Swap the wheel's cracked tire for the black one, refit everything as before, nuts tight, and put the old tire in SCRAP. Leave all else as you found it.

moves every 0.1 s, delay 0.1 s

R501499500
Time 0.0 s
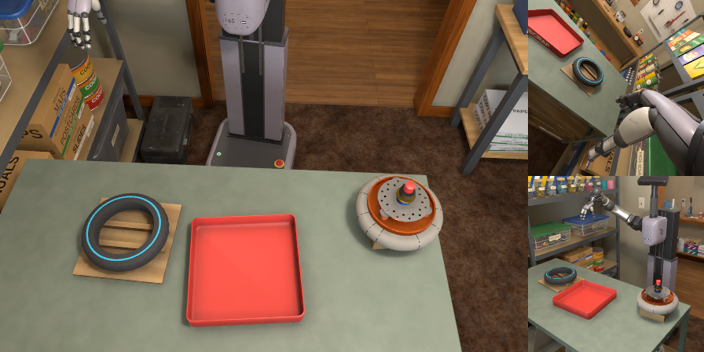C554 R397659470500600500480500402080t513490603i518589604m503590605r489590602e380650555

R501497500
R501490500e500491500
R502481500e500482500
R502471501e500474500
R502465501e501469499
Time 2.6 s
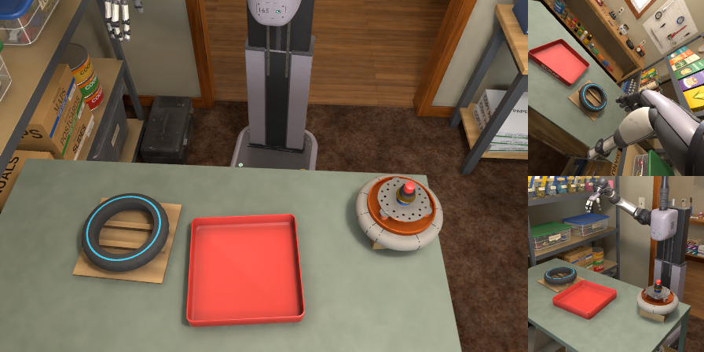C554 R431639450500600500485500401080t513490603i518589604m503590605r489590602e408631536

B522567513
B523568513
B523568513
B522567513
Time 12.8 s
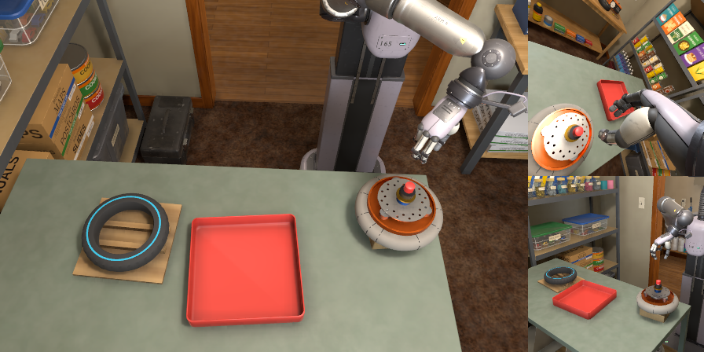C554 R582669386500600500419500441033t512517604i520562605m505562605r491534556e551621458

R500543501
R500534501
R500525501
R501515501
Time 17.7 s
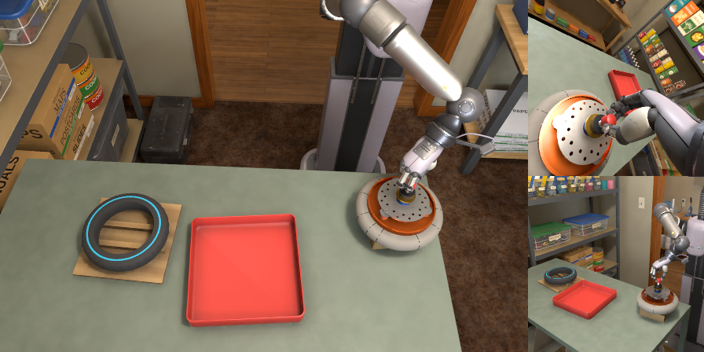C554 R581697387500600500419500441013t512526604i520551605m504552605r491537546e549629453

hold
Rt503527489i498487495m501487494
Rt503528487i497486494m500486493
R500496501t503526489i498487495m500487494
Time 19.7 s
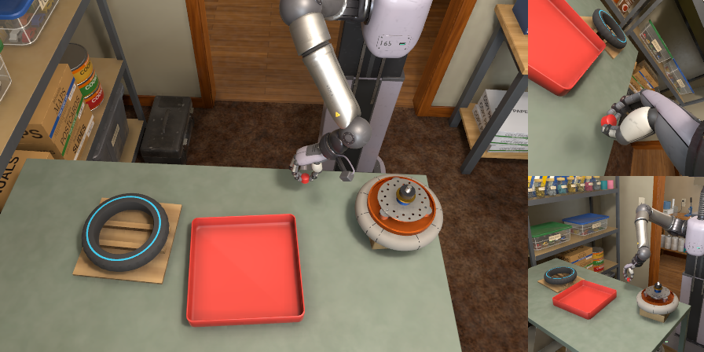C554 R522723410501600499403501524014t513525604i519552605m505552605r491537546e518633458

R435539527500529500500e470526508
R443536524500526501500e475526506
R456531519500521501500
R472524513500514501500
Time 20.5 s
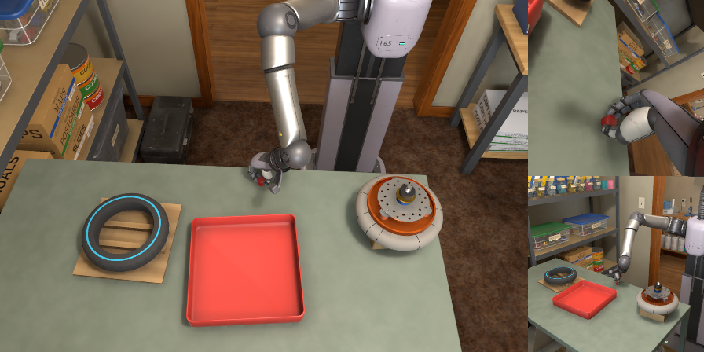C554 R496741420500600500420500560015t513524604i520552605m505553605r491537546e506646460

Rt500498500i499503500m500503500
Rt500497500i500504500m500504500
R501500500t500496500i500505500m500505500r500499502
Rt500497500r500498505
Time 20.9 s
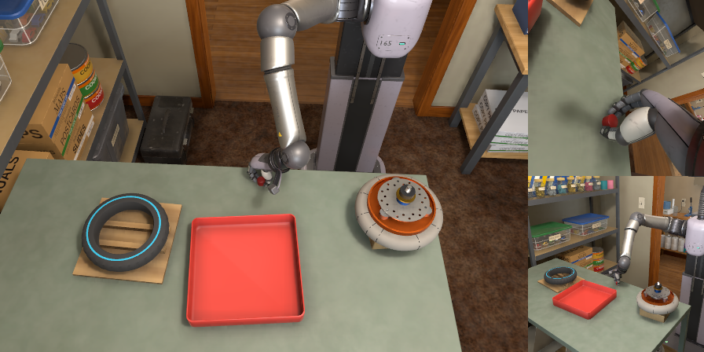C554 R496742420500600500420500560022t512521604i519555605m505556605r491536546e506647460

Ri500503500r500498506
Rr501498505
Rr500499504
Rr500500503
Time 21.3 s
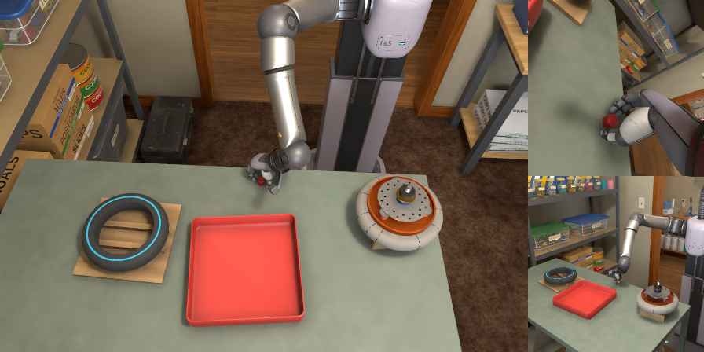C554 R496742420500600500420500560027t512519604i519559605m505559605r492534553e506647460

hold
hold
R502489500t500492500i501508500m500508500
R504479499500499500500
R514471496500496500500
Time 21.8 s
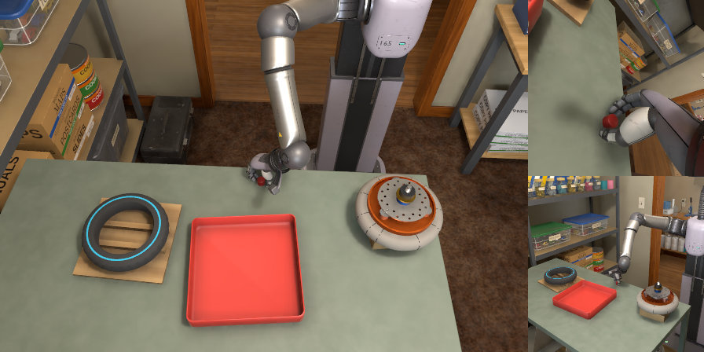C554 R496741420500600500420500560031t512518604i520561605m505561605r491534555e506646460

R527469491500493500500e508482501
R544466484500488500500e517481496
R557463479500485500500e524481492
R565461475500483500500e531480489
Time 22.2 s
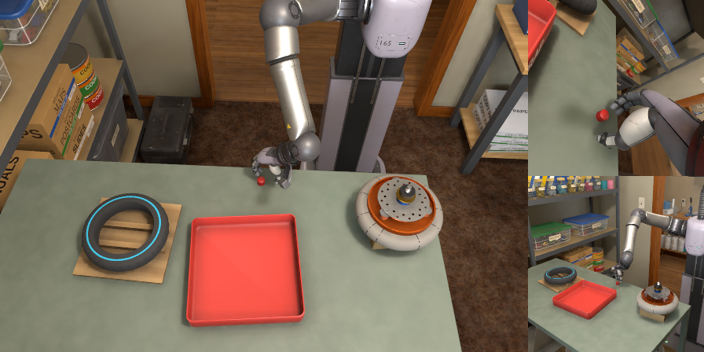C554 R502732417500600499416501555043t512511604i520567605m505567605r491534555e508641461

R569460474500482500500e535482487
R571461474500482500500e539483487
R571461474500482500500e541486487
R571462474500482500500e543488488
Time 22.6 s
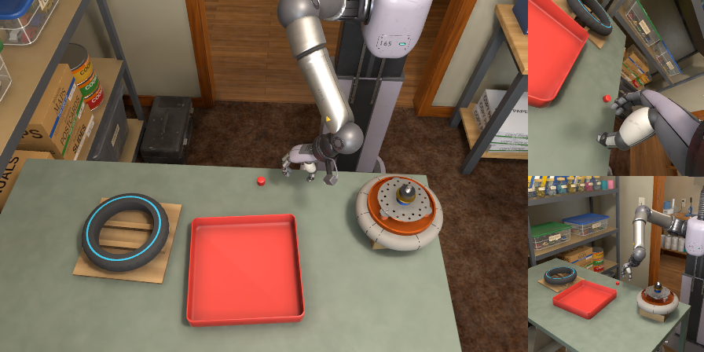C554 R523720409500600500408500538043t512511604i520567605m505567605r491534555e518635457

R572462473500482500500e544491489
R573463473500481500500e546494490
R573463473500481500500e548497491
R573464473500481500500e550500492
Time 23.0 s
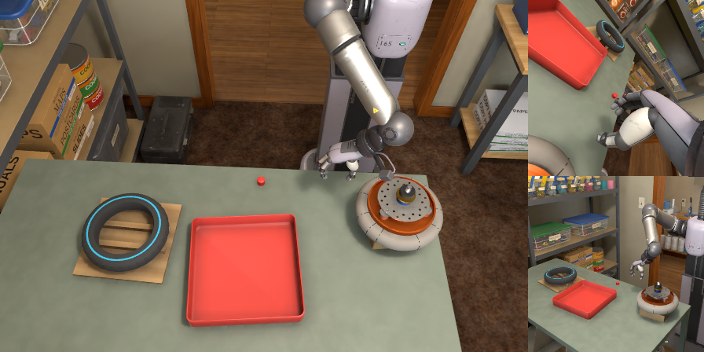C554 R545708401500600500402500519043t512511604i520567605m505567605r491534555e532631453

R572465474500482500500e552504493
R568469476500483500500e551508494
R562474478500485500500
R547483483499488499500
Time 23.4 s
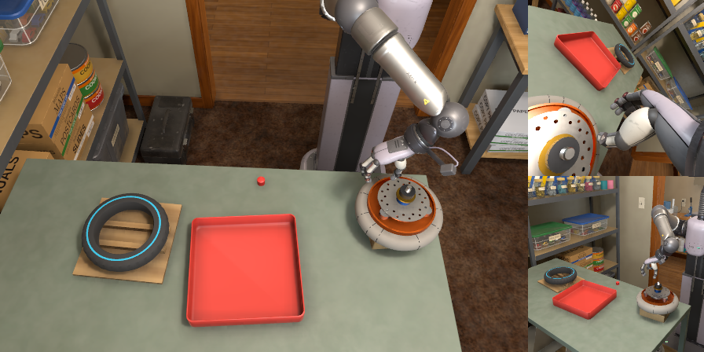C554 R568697392500600500400500499043t512511604i520567605m505567605r491534555e549632451

R533493489499492499500
R518501495
R508505498
R502506500
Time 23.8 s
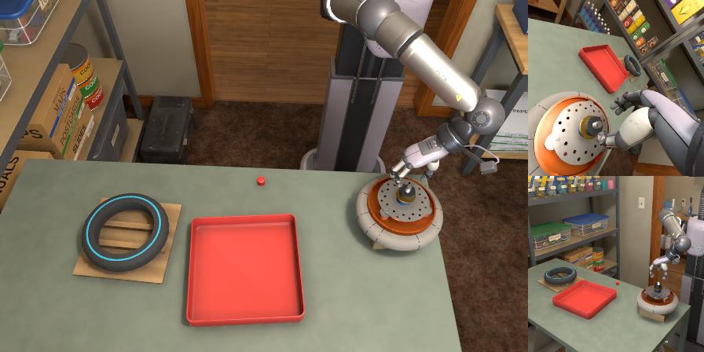C554 R580694387500600500401500488043t512511604i520567605m505567605r491534555e559635450

R501505500
hold
hold
hold
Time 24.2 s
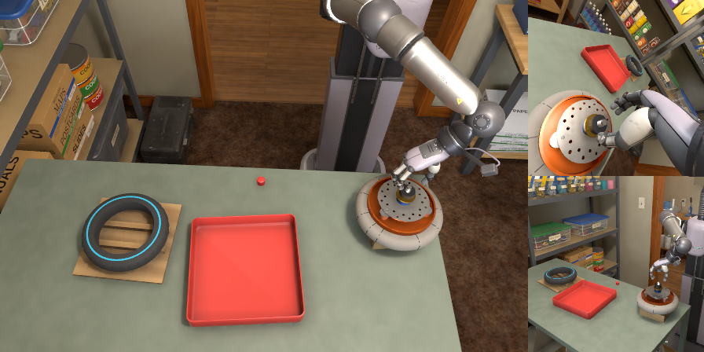C554 R581696387501600500401501488043t512511604i520567605m505567605r491534555e560636450

hold
R500508501
R500516501
R500524501
R500525501
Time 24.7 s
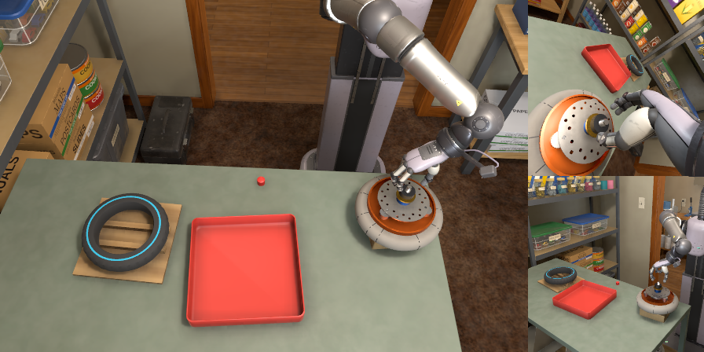C554 R581698387501600500401501488043t512511604i520567605m505567605r491534555e560637449

R500518501
hold
R500503502
Rt500505500i500496500m500496500
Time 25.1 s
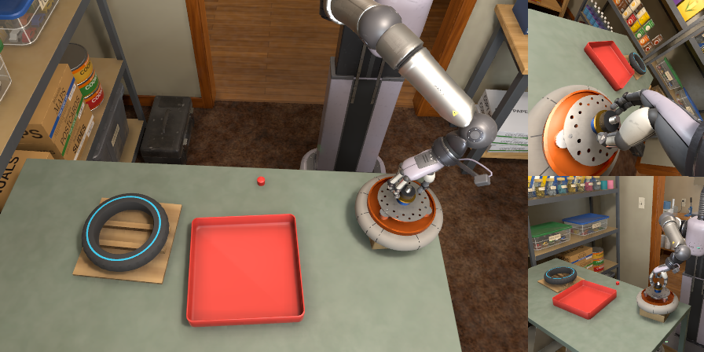C554 R581704387501600500401501488043t512511604i520567605m505567605r491534555e560640448

R500500501t500506500i500490500m500490500
Ri500495500m500495500
Rt500504500i500496500m500495500
Rt500504500i499500500m501500500
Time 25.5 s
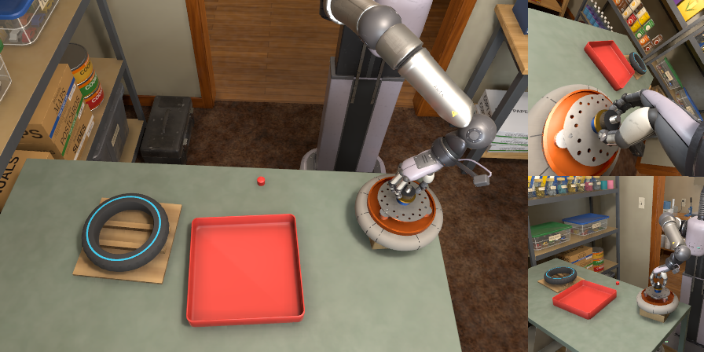C554 R581705387501600500401501488032t512516604i520560605m505561605r491534555e560640448

Rm501500500
Rt501506499i499497500m500496499
Rt502519495i499490498m499489496r500500498
Rt503531488i499483495m499483493
Rt504533487i498483495m499483493r500500498
Rt504534486i498482494m499482493r500500498
Rr500500498
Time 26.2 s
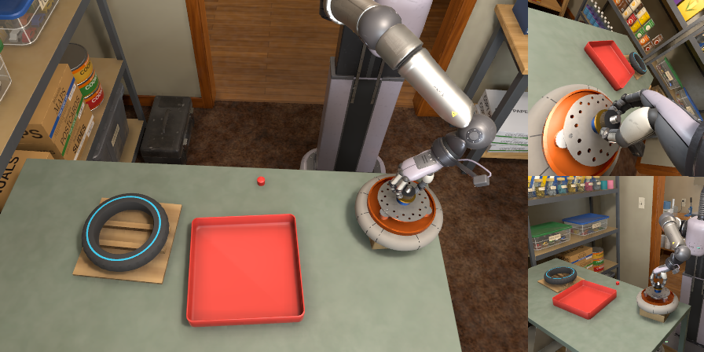C554 R581705387501600500401501488026t512520604i520559605m505559605r491534553e560640448

Rt505532487i498483495r500500498
Rt504527490i498486496m500486495r500500498
Rt504522493i498489497m500488496r500500498
Rt503517495i499491498m500491497r500501498
Rt502514497i499493499m500492498r500501498
R501499501500498501500t502511498i499494499m500494498r500501498
R501499501500490501500t502511498r500501498e492496501
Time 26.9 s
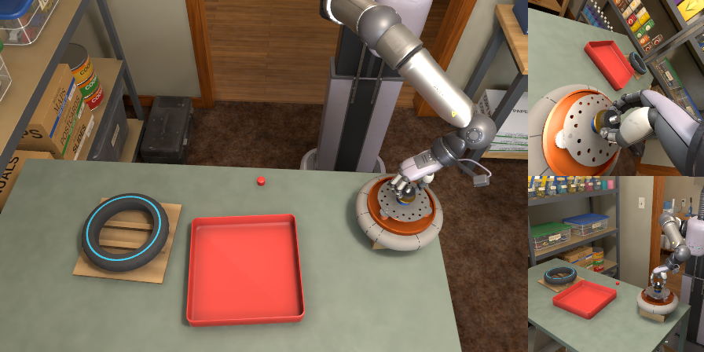C554 R581705387501600500401501488027t512519604i520559605m505559605r491535549e560640448

R501500501500480500500
R501500501500469500500t502517496i499491498m499491497
R501499501500461500500t502524493i499488497m499488496
R501500501500452500500t502527491i499486496m500487495e466475510
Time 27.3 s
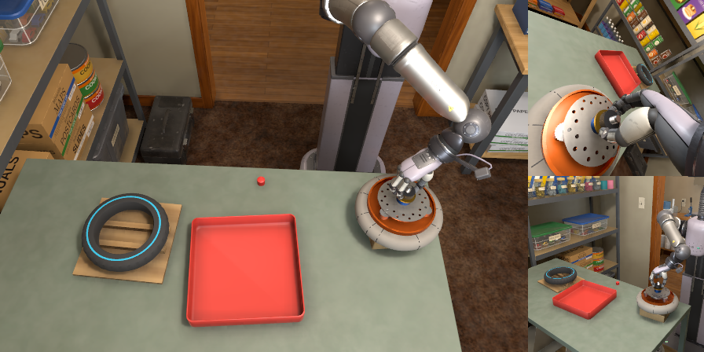C554 R581705387500600500406500466027t513519604i520559605m505558605r491536547e556637449

R501500501500444500500t502526491
R500499501500438500500t501525492m500488496e451481512
R500499501500435500500t501523492i498488496m500489496
R501500501500434500500t501522493i498489497
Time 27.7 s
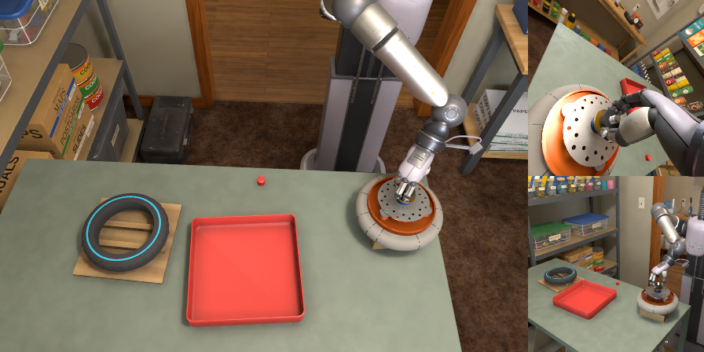C554 R581705387500600500441500419026t513519605i521558605m505558605r491536547e545629452

R501500502500437500500t501519495i499491498m500492497e448503511
R501499502499454500500t501517495i499492498
hold
R501499501499489500500
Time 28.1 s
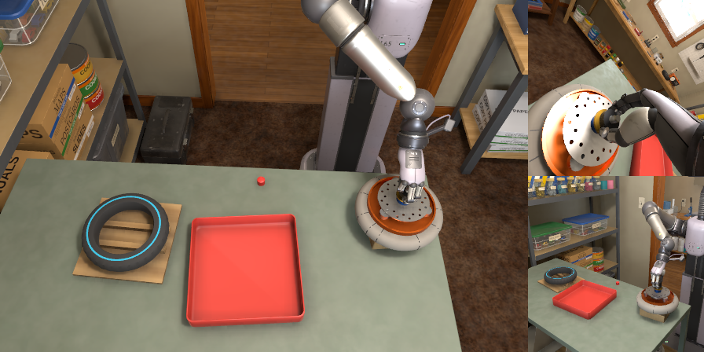C554 R580705387500600500500500400027t513519604i520559605m506558605r491536547e529629456

Rt500521494i498488497m499489497
Rt501525491i498486496m499487495
Rt501527491i498485496
R501500501500497500500t501525491i499486496
R501500501500482500500t500523493i499487497m500489496
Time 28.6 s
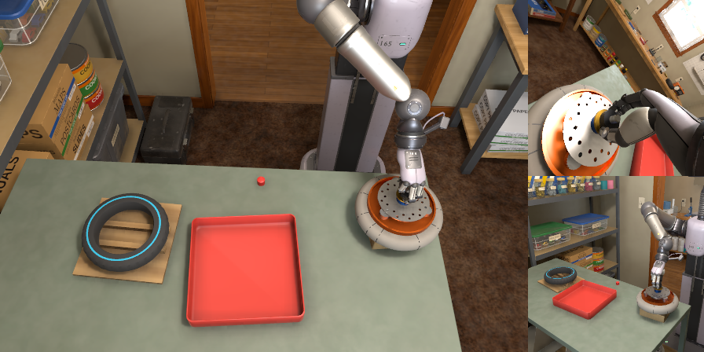C554 R581705387500600499505499400026t513520604i520559605m505558605r491536547e527629456

R500500501500465500500t500522493i499488497e474516502
R500500501500452500500t500521494i498489497m500490497
R500500501500446500500t500518495i498491497m500491497e464540498
R500499501499445500500t500514497i498492498m500492498e468551495
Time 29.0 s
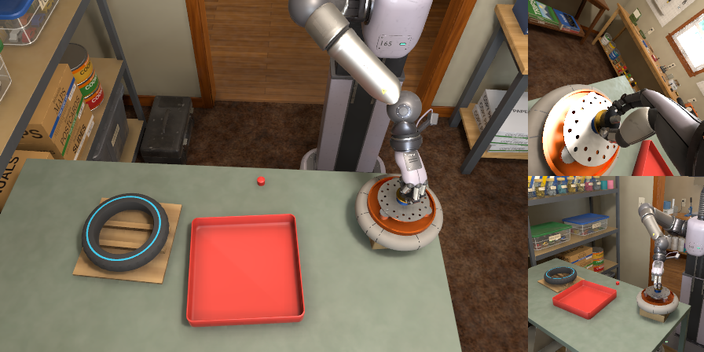C554 R581705387500600500533500406026t512520604i521559605m505558605r491536547e521633457

R499500501499443500500t500513497m501493498
R499500500499442500500t501517496i499491498m501491497
R499500500500437500500t501519495i499490498
R499500500500432500500m500490497
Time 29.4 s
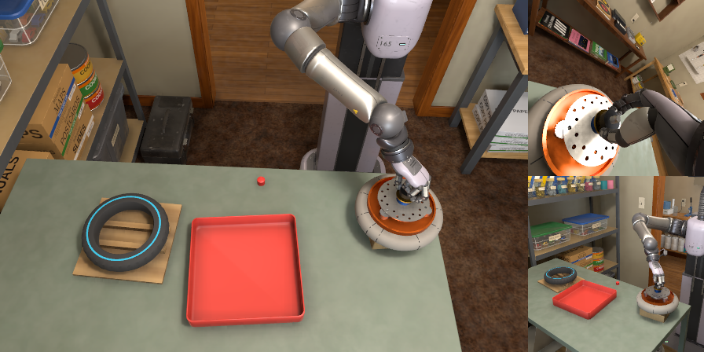C554 R581704387499600500581501441027t512519604i520559605m505558605r491536547e513648455

R500500501500430499500
R500500500500431498500i499489497
R500500501501439498500t499512497i499492498m499493498
R500500501501457499500t500503500i500498500m500498500
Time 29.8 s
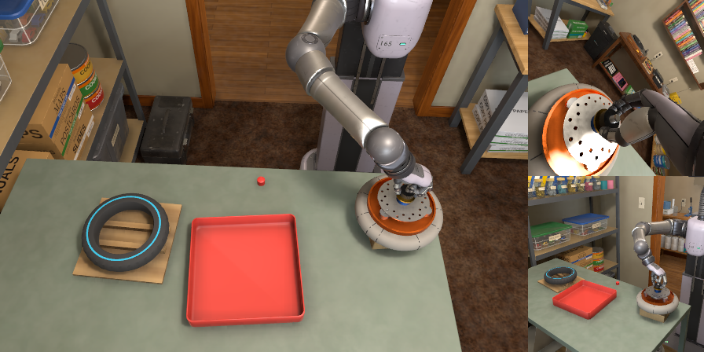C554 R580704387499600499600501509026t513520604i521560605m506559606r491536547e524658447

R500500501500480500500t500499500i500501500m500501500
R500500501500509501500t500498500i500502500m500502500e486501503
R499500502500533501500t499497500i500503500m500503500
R499499502500552500500t499495500i499505500m500506500r500500501
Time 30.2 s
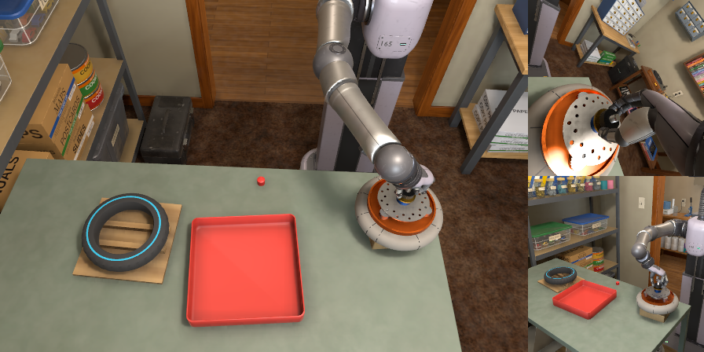C554 R581705387500600500592500540030t514518605i521562606m505561606r491536547e536660444

R500498503500564500500r500499504e437483526
R501498503500569499500i499502500m500504499r500499504
R504498503499569498500m500501499r500499505e468458524
R506498504499567498500i500499500r500499504e496432522
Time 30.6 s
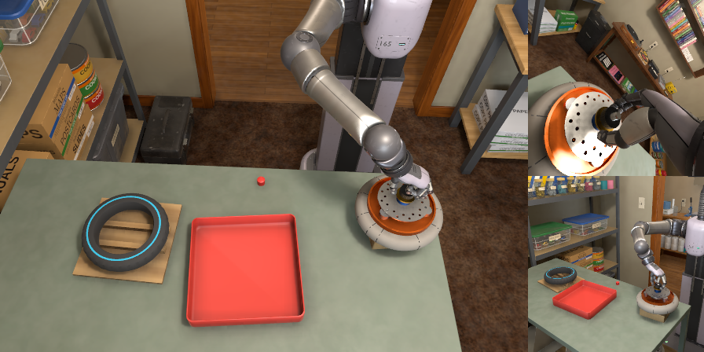C554 R580705387498600500598502480040t513514605i520566606m506566606r491535550e517656451

R507499504500565497500m500499500r500499504e533409520
R504499504500563498500e572399521
R498499501500563498500
R493497499499564499500
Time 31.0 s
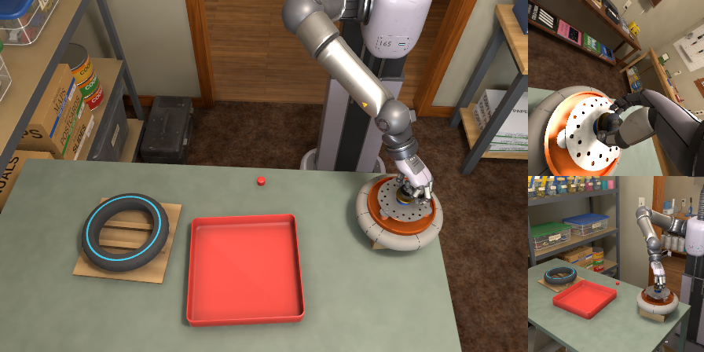C554 R583705388499600501561501421040t513513605i520565606m505566605r491534555e523632456

R492495497498567500500e613461527
R494495497498572500500e595486519
R497497498498575501500e563506504
R500498499498576501500e533521488
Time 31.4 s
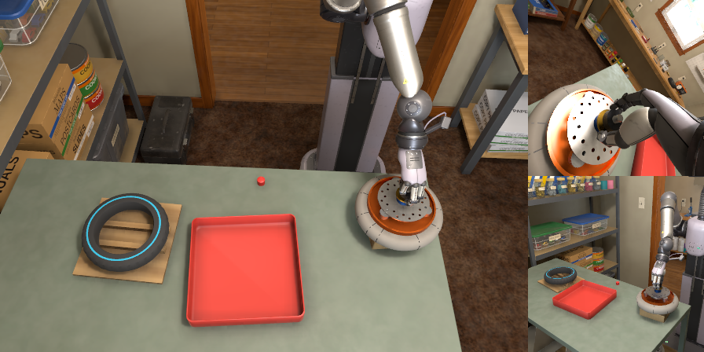C554 R581705388500600502495502400040t513513605i520565606m506566605r491534555e556615464

R501500500499576500500e515533475
R501500500499576500500t500504500i500495500m500496500e508543468
R501499501500576500500t500505500i500494500m500495500e508553466
R501499502500572500500t500505500i500494500m500495500e509560466
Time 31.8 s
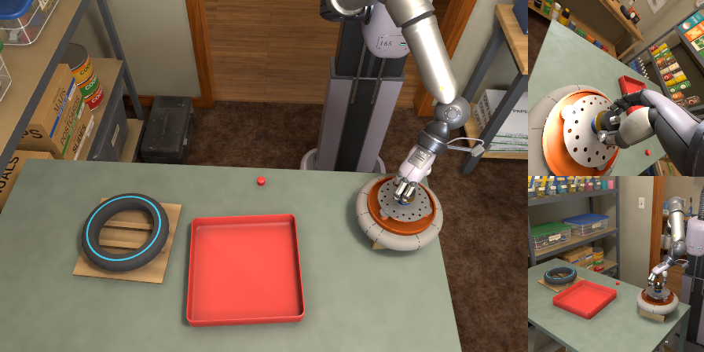C554 R581704387501600500423500436038t513514605i520564606m506565605r491534555e565623459

R500500503501555501500t500505500i500496500m500495500
R499500504501530501500t500500499i500498500m500499500
R499499503500493501500t500506499i499495499m500496499r500500499e493495500
R500499503500461500500t501514497i499492498m499493498r500500497
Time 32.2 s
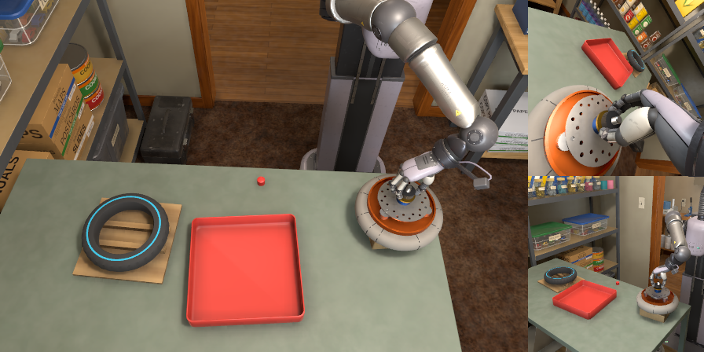C554 R581705387500600500400500495029t513518605i520559606m506561606r491534555e568638451

R500498502500439500500t502519495i499490497m499491497
R500498503500428500500
R500498503500424500500t500520494i499489497m500491497r500500498
R500498503500423500500r500500498e450469517
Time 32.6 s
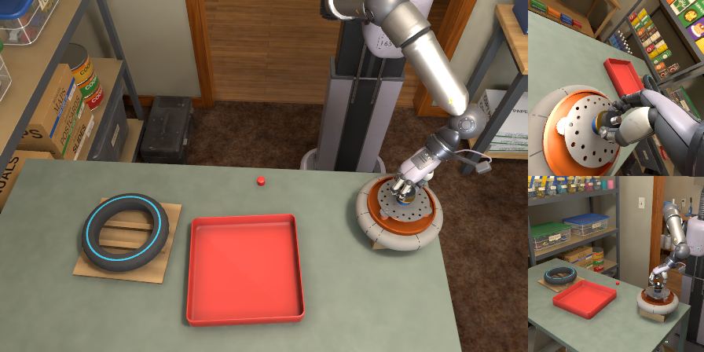C554 R581705387500600500415500448026t514520604i520557605m505559605r491534553e561627455

R499498503500423500500r500500498
R499498503500424500500t499520494r500500498
R499498502499429500500e432509502
R499499502499435500500r500501498
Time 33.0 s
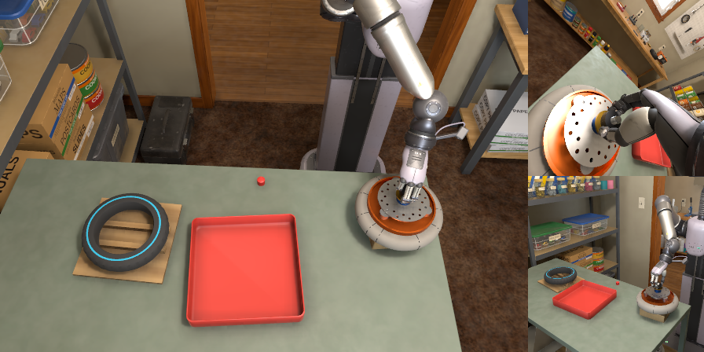C554 R581705387500600501480501402026t514520604i521557605m505559605r491534550e545620459

R499499502499440500500
R499499501499442500500
R498498500499443499500
R497498499499442499500r500501499
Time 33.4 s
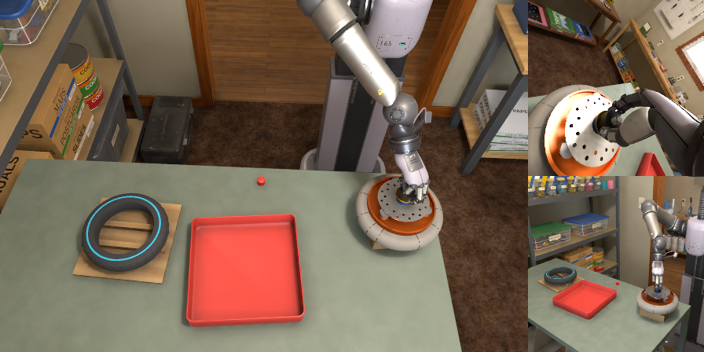C554 R581705388499600501547501412026t513520604i521557605m505560605r491535548e524629457

R497498499499441499500
R498498499499436499500
R498499499499431499500e524549476
R499499499499430498500
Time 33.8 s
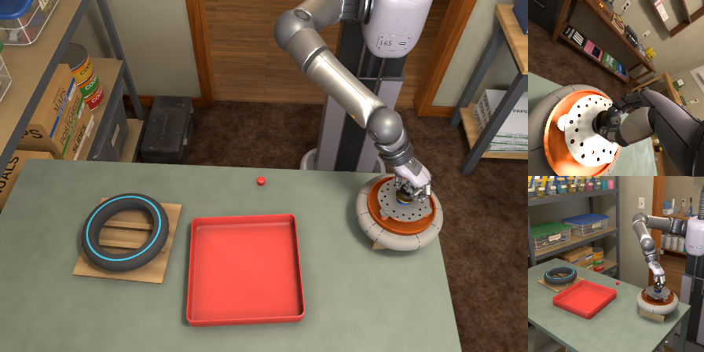C554 R581704388499600501590502456026t514520604i521558605m505560605r491536547e515648453

R499499498499433498500
R500499499500440499500t498513496i498492498m500493498
R501498499500457499500t499504499i499497499m500498499
R501498500500478500500t500498500i500501500m500501500
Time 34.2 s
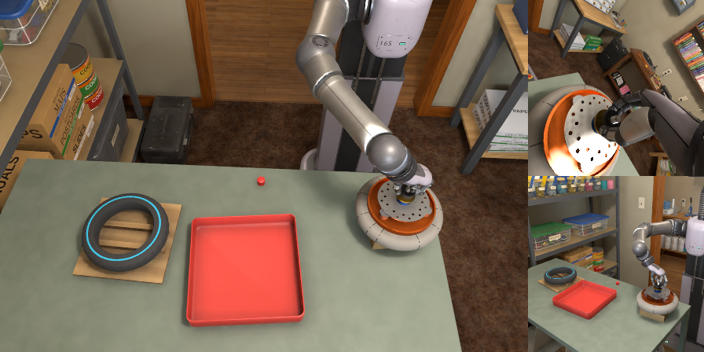C554 R580704387500600500596500527026t515521604i521559605m505560605r491536547e530658446

R501499500500506500500t499497500i500501500m500502500
R500499500500530501500t499497500i500502500m500503500
R500499501500549501500t499496500i500504500m500504500e439487519
R500499502500562500500t499495500i499505500r500499504
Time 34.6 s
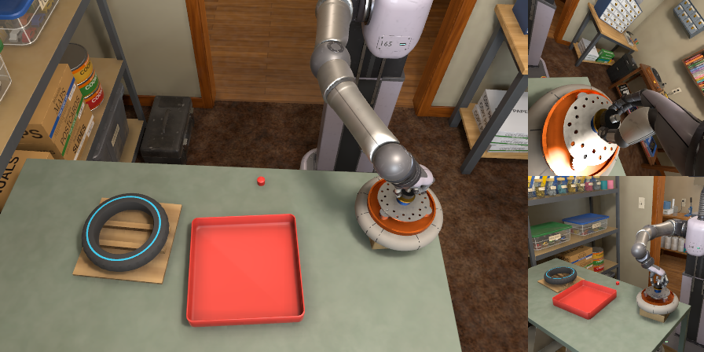C554 R580704387500600500594500535032t515518604i521561606m505563605r491536547e533659445

R501498503499568500500i499504499
R502498503499568499500t499498500r500499505e463462526
R504498504499566498500i499500500r500499504
R504498503499562497500t499500500i500499500r500499504e509438518
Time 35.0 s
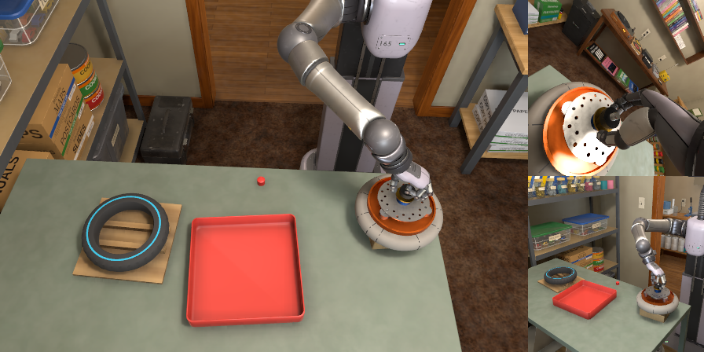C554 R580705387498600500594502467040t514513604i520566605m505565605r491534551e516650452

R504498503499559497500e533429516
R503499502500556498500
R501499502500556498500
R499498500500558499500
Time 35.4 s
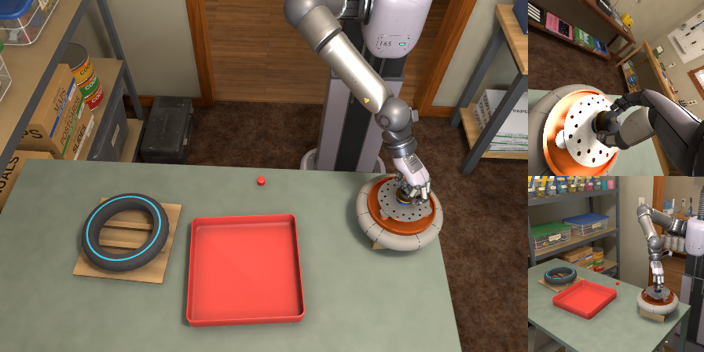C554 R581705388499600500555501416040t513513604i520565605m505566605r491533555e523630457

R498497499499564500500e582465513
R498497499499570500500
R499498499498575500500
R500499499498577500500e560515494
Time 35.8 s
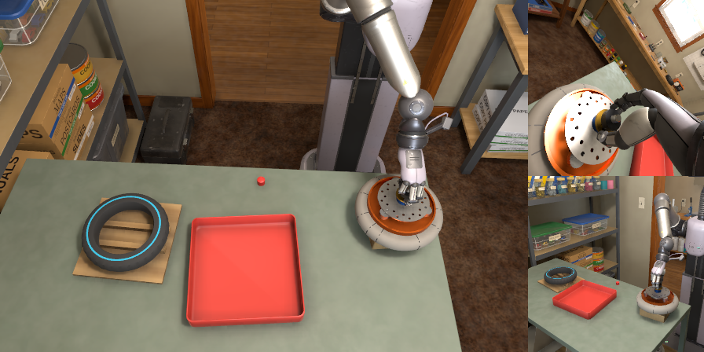C554 R581704388500600501492501400040t513513604i520565605m505566605r491533555e547617461

R502499500499577500500e548528486
R504500501500576500500t500505500i500495500m500495500e531542476
R503500502500575500500e522553471
R502501503501569500500m500495500
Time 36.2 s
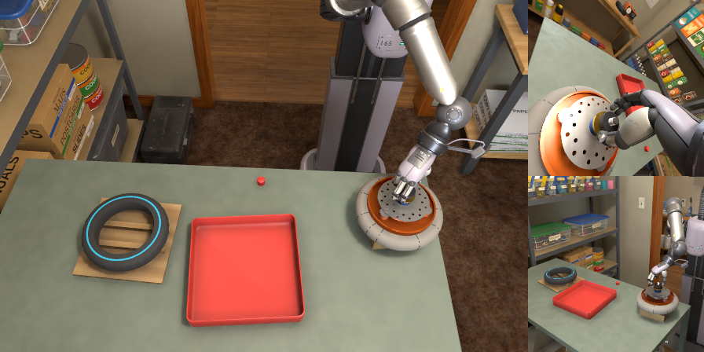C554 R580704387500600499420500439038t513514604i520564605m505564605r491533555e564624458

R500500504501550500500t500504500i500496500m500495500
R501499504501530500500t499500500i500496500m500499500
Rt500504500i499499500m500497499
R501499502t501512497i499495499m499493497r500500498
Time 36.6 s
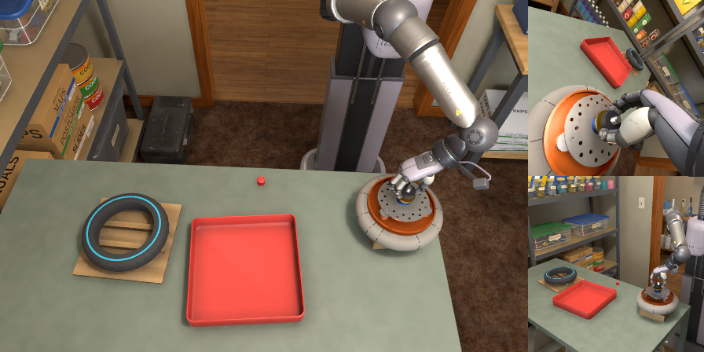C554 R581704387501600500400501497030t513518604i520560605m506561606r491533555e569638451

Rt502519495i499492498m499490496
Ri499491498r500500497
Rt501518496i499489498m500489497
Rt500513497i499491498m500491498r500500498
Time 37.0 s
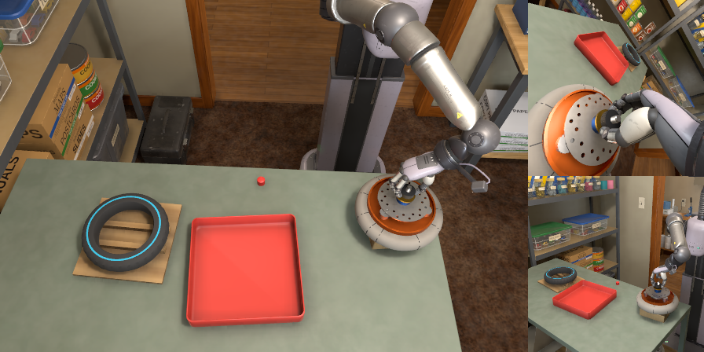C554 R581704387500600500400500501027t513520604i520559605m505560605r491534552e569640451

R500499502500493500500t500511497i499493498m500492498r500500498e493494500
R500499501499472500500t500512497r500500498e481476505
R500499501499450500500t500513497r500500498
R500498502499434500500i499494499m500493498r500501498e463452517
R500498502500427500500r500501498
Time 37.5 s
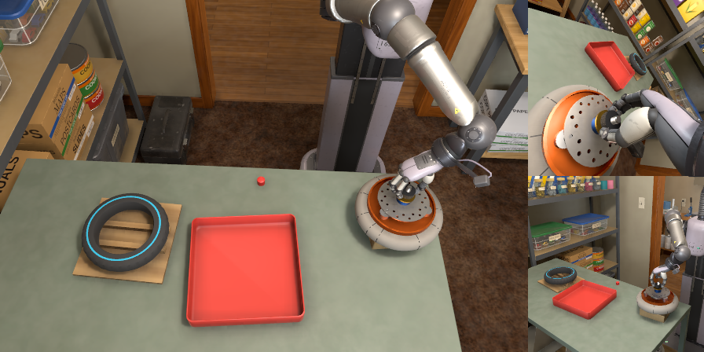C554 R581704387500600500402500479027t512519604i520558605m505559605r491534550e565634452

R500499502500424500500t501515496i499494499m500493498
R500499502500423500500t500518495i499493498m500492497r500501499
R500499502500423500500t500520494i499492498m500491497r500501499
R500499502500425500500e436499507
